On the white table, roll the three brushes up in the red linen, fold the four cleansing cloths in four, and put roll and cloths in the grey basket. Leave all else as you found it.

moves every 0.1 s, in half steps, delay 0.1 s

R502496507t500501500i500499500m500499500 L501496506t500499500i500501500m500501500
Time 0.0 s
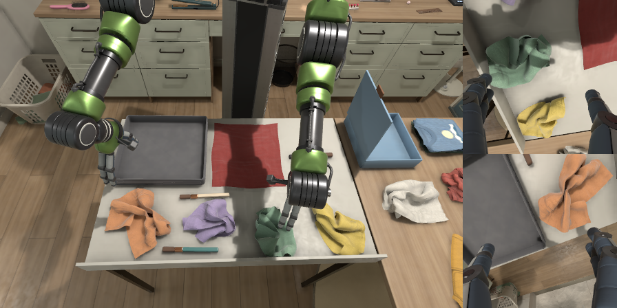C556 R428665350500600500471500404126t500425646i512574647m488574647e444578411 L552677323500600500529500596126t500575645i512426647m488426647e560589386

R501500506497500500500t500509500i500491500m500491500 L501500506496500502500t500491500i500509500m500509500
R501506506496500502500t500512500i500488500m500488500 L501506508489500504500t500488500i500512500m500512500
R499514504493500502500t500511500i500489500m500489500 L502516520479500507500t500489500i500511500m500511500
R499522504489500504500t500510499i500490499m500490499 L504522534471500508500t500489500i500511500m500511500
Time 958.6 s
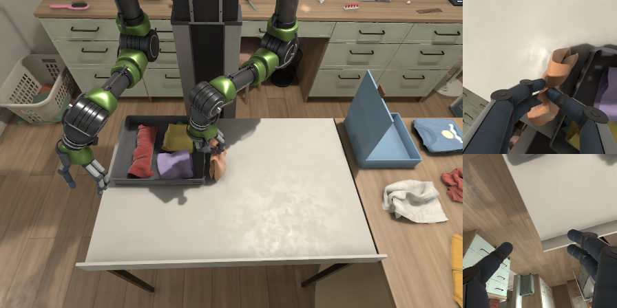C556 R403674332501591458598491484077t500452645i512546646m488546646e434628438 L497682373540591506410541486000t500516644i512500645m488500645e547628438

hold
L493498502
L484500500501500498500
L473500502
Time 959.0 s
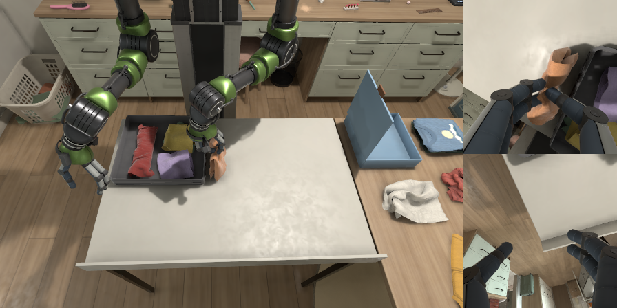C556 R403674332501591458598491484077t500452645i512546646m488546646e434628438 L497682373540591506410540486000t500516644i512500645m488500645e547628438

L466500501
L462502503
L460502502
L459504503
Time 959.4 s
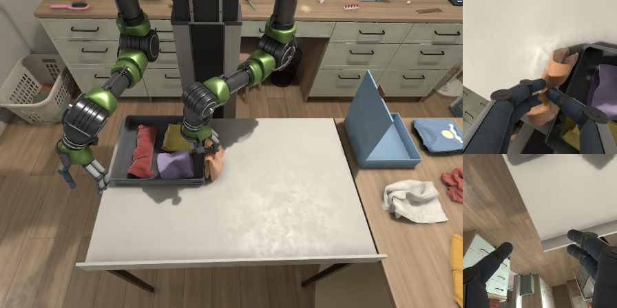C556 R403674332501591458598491484077t500452645i512546646m488546646e434628438 L492682373541591507410541486000t500516644i512500645m488500645e544628435

L459504503
L458504502
L460506502
L460508502
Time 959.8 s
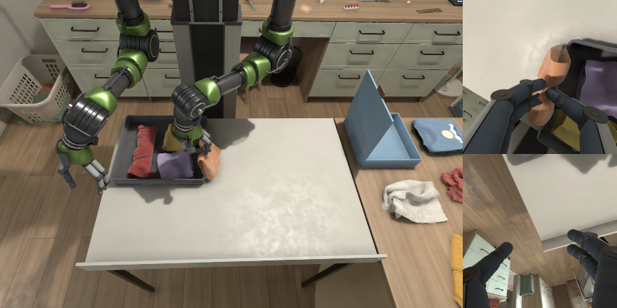C556 R403674332501591458598491484077t500452645i512546646m488546646e434628438 L485683373541591507410542487000t500516644i512500645m488500645e541628432

L462512503499500502500
L463514501
L463516501499500504500
L466518501
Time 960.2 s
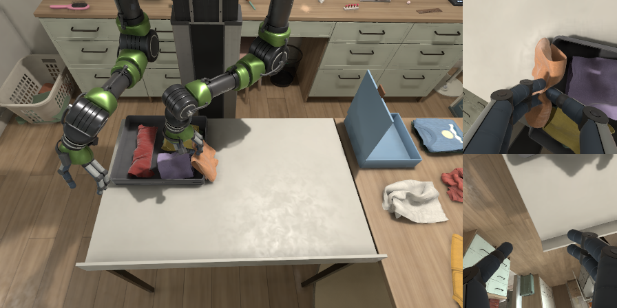C556 R403674332501591458598491484077t500452645i512546646m488546646e434628438 L479685373541591506410541486000t500516644i512500645m488500645e537628429

L465518503
L465520503499500504500
L466520501
L466520501499500504500
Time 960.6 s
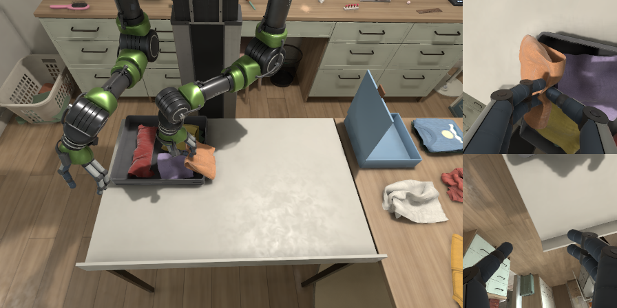C556 R403674332501591458598491484077t500452645i512546646m488546646e434628438 L472689373539592506409539486000t500516644i512500645m488500645e533628426

L466520501499500504500
L469520501499500504500
L472520500499500504500
L479516501
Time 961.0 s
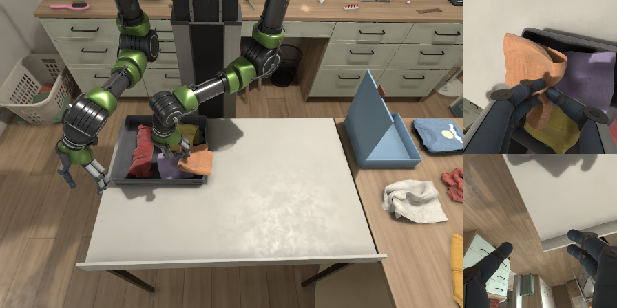C556 R403674332501591458598491484077t500452645i512546646m488546646e434628438 L467692373537593506408538486000t500516644i512500645m488500645e531627424

L486512502
L493506502500500503500
hold
hold
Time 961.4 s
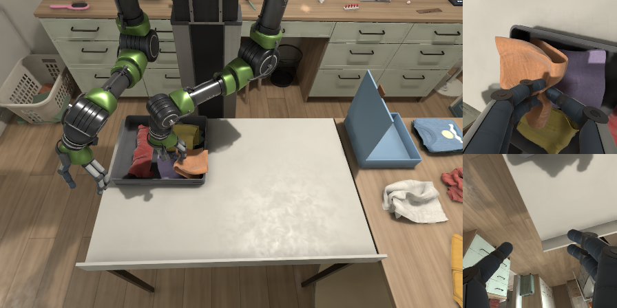C556 R403674332502591458598491484077t500452645i512546646m488546646e434628438 L464694373536593506408537486000t500516644i512500645m488500645e529627423

hold
hold
hold
hold
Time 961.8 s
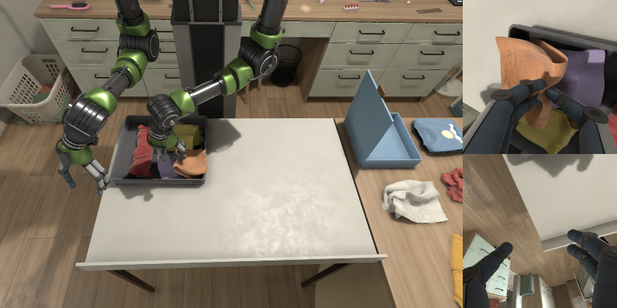C556 R403674332502591458598491484077t500452645i512546646m488546646e434628438 L464694373536593506408536486000t500516644i512500645m488500645e529627423

hold
hold
hold
L496502502498500499500
L490504503
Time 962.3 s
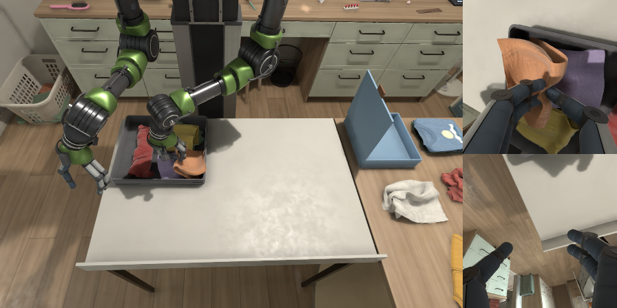C556 R403674332502591458598491484077t500452645i512546646m488546646e434628438 L464694373536593506408536486000t500516644i512500645m488500645e529627423

L482506501500500497500
L476508501500500497500
L474510500500500497500
L475512503500500497500
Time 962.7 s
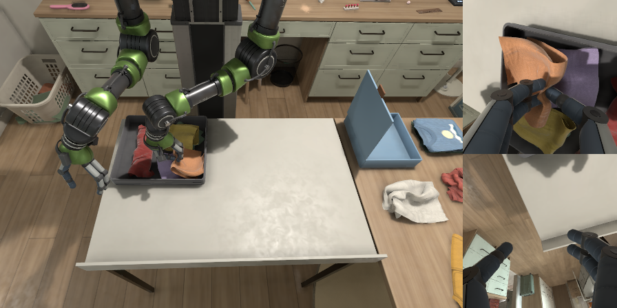C556 R403674332501591458598491484077t500452645i512546646m488546646e434628438 L461695373537593506408538486000t500516644i512500645m488500645e527626422

L476514501500500497500
L476514501500500497500
L474514500
L476516501
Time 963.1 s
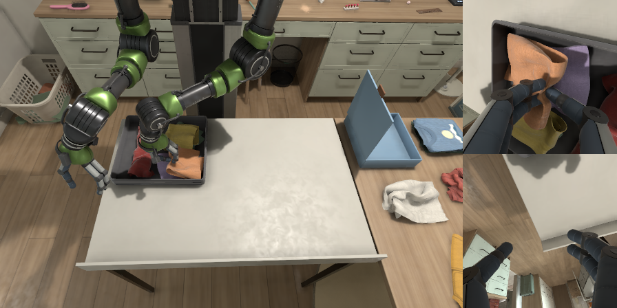C556 R403674332501591458598491484077t500452645i512546646m488546646e434628438 L457698373539592506409539486000t500516644i512500645m488500645e522625420

L479516501500500497500
L482516501
L486512502
L489510501
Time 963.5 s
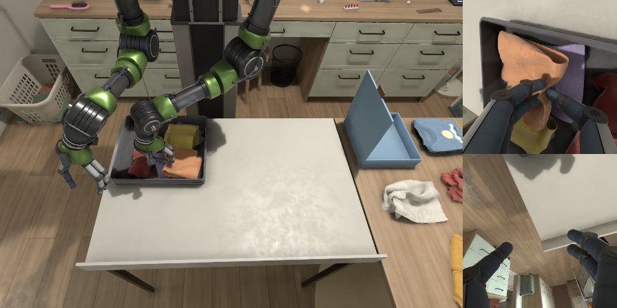C556 R403674332502591458598491484077t500452645i512546646m488546646e434628438 L453701373540591506410541486000t500516644i512500645m488500645e517623417

hold
hold
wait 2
L502498501500500503500t500492497i500506497m500505498
L500500503501500506500t500500499i500492500m500492501
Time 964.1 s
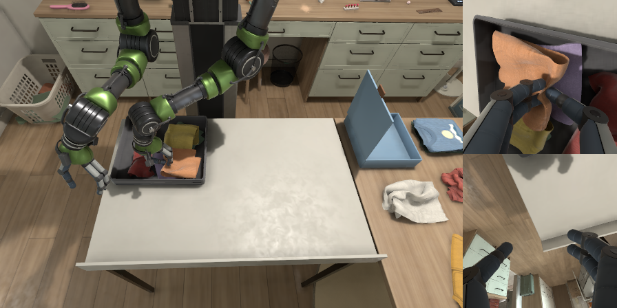C556 R403674332502591458598491484077t500452645i512546646m488546646e434628438 L452702373540591506410541486000t500516644i512500645m488500645e516623417

L499500502501500508500t500509502i500483501m500482502
L499500502500500510500t500513502i500478501m500478501
L499500502498500512500t500512502i500479501m500480501
L499498502497500513500i500485501m500485501
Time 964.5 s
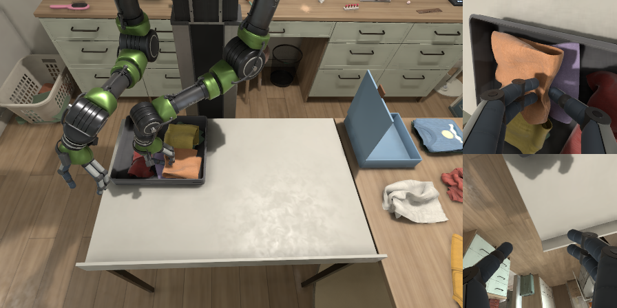C556 R403674332502591458598491484077t500452645i512546646m488546646e434628438 L451702373536593506408537486025t500525645i512483646m488483646e518624418

L498498503497500513500m500492500
L498496503499500514500m500496500
L498496503497500513500
L499496502498500512500
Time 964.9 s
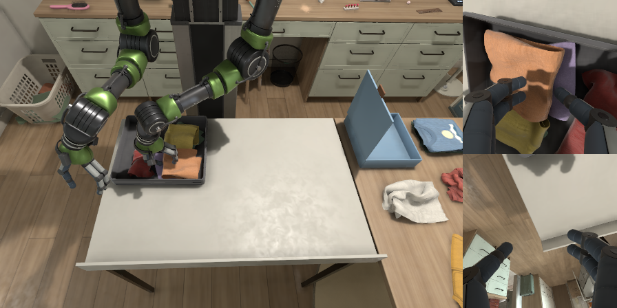C556 R403674332502591458598491484077t500452645i512546646m488546646e434628438 L450702373530595505406530486039t500529645i512473647m488473647e521625419

L497496500498500509500
L499496502499500507500
hold
L502498501
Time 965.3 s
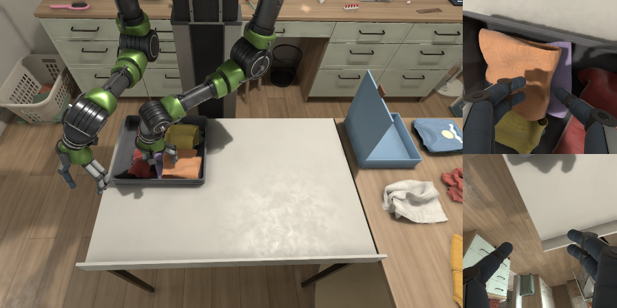C556 R403674332502591458598491484077t500452645i512546646m488546646e434628438 L450701373525597504404525486040t500529645i512472647m488472647e523625420

hold
hold
L499496502498500503500
L496492502497500508500
L496486502496500515500
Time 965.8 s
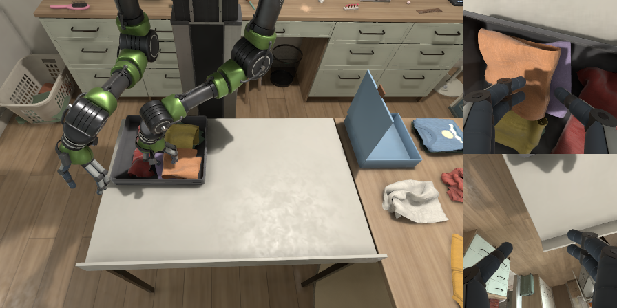C556 R403674332502591458598491484077t500452645i512546646m488546646e434628438 L450701372523597504404524486040t500529645i512472647m488472647e524626420

L498480503496500518500
L504470501498502519500
L508464499498506519500
L514460496498508516500
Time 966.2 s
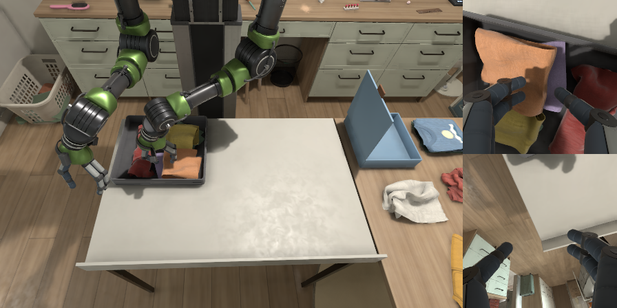C556 R403674332502591458598491484077t500452645i512546646m488546646e434628438 L449698372514599502402514486040t500529645i512472647m488472647e529627424

L518460494498510516500
L525462491497510513500
L527466491498508512500
L533472491498508509500
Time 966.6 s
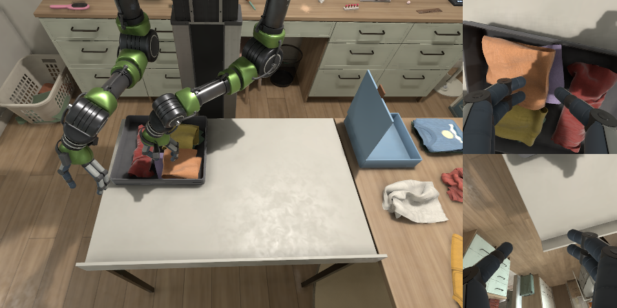C556 R403674332502591458598491484077t500452645i512546646m488546646e434628438 L451691371505600500401505491040t500529645i512472647m488472647e534628427

L536476490499508507500
L537480491501508506500
L535484492499506504500
L528488494500504503500
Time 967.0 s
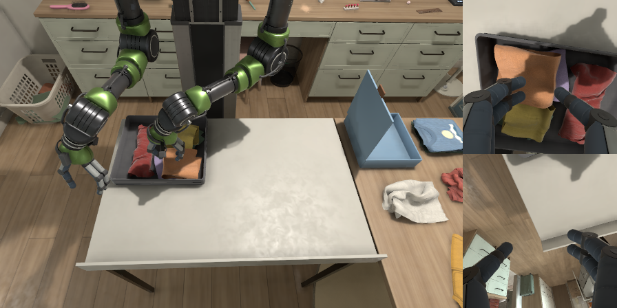C556 R403674332502591458598491484077t500452645i512546646m488546646e434628438 L456688369501600500400501495040t500529645i512472647m488472647e537628428

L522494495
L514496498500502500500
hold
hold
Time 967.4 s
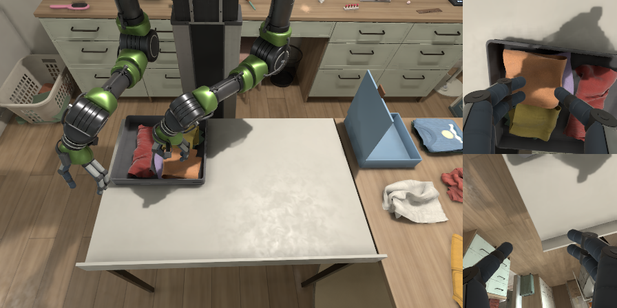C556 R403674332501591458598491484077t500452645i512546646m488546646e434628438 L460687368500600500400500496040t500529645i512472647m488472647e539628430

hold
L514494496t500504500i500496500m500496500
L529488490t500512500i500487500m500487500
L549480483t500520500i500480500m500479500
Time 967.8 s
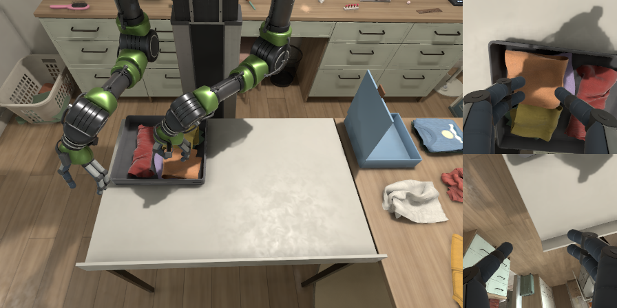C556 R403674332502591458598491484077t500452645i512546646m488546646e434628438 L461686368500600500400500497043t500531645i512470647m488471647e539628430

L563474479t500525500i500474500m500474500
L576472476t500527500i500475500m500476500
L580472474t500528500i500476500m500477500
L581474475500500500500i500485500
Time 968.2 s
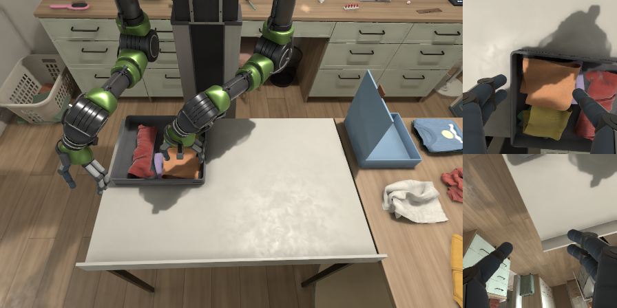C556 R403674332502591458598491484077t500452645i512546646m488546646e434628438 L473682363500600500400500497109t500565646i512438648m488439647e543628433

L580478477t500510499i500489499m500490500
L581480478i500494499m500493499
L582482481
L583484482
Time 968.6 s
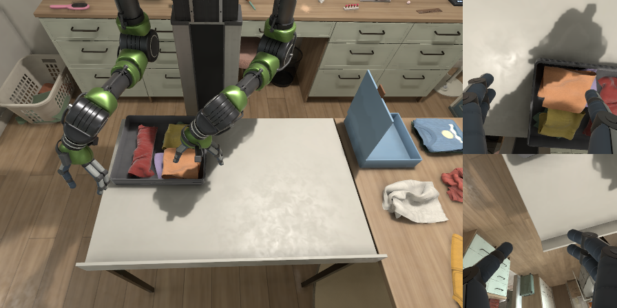C556 R403674332502591458598491484077t500452645i512546646m488546646e434628438 L484679360499600500400499497126t500575646i512427647m488428647e544628435

L583484482m500499500
L583484482
L585486483
L585486483
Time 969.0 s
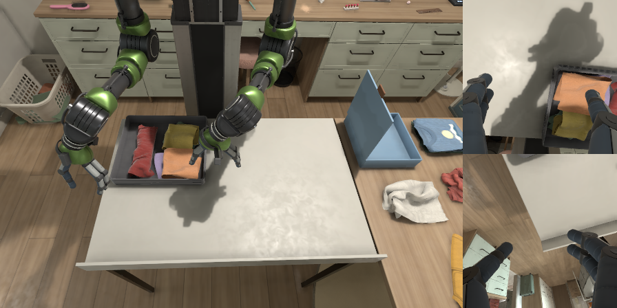C556 R403674332501591458598491484077t500452645i512546646m488546646e434628438 L498676357499600500400499497126t500575645i512426647m488426646e545628438

L586488484
L585490486
L584492488
L580492489
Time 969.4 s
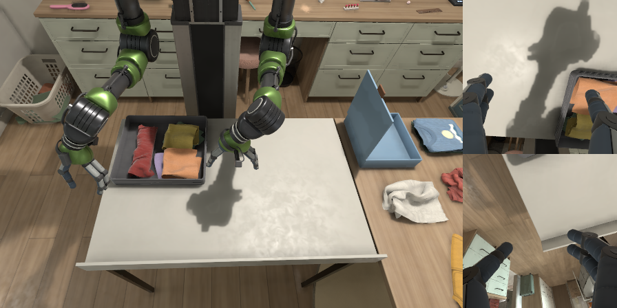C556 R403674332501591458598491484077t500452645i512546646m488546646e434628438 L513674353499600500400499497126t500575645i512426647m488426647e544628439

L571494490
L559496493
L545498495
hold
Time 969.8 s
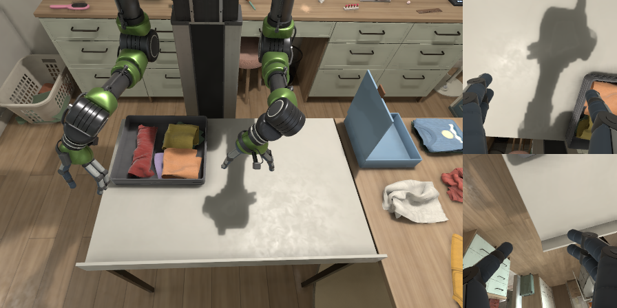C556 R403674332501591458598491484077t500452645i512546646m488546646e434628438 L524674352499600500400499497126t500575645i512426647m488426647e543628438

hold
hold
hold
hold
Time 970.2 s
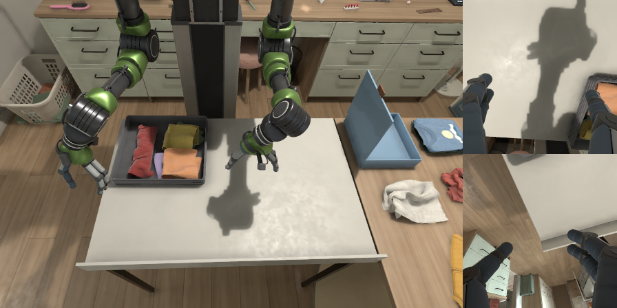C556 R403674332501591458598491484077t500452645i512546646m488546646e434628438 L525674352500600500400500497126t500575645i512426647m488426647e543628438

hold
hold
hold
hold
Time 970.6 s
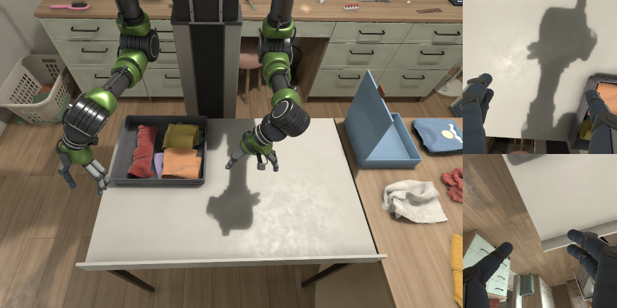C556 R403674332501591458598491484077t500452645i512546646m488546646e434628438 L525674352500600500400500497126t500575645i512426647m488426647e543628438

hold
hold
hold
hold
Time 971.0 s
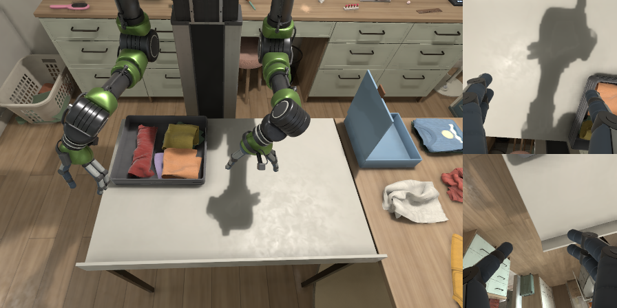C556 R403674332501591458598491484077t500452645i512546646m488546646e434628438 L525674352500600500400500497126t500575645i512426647m488426647e543628438

done
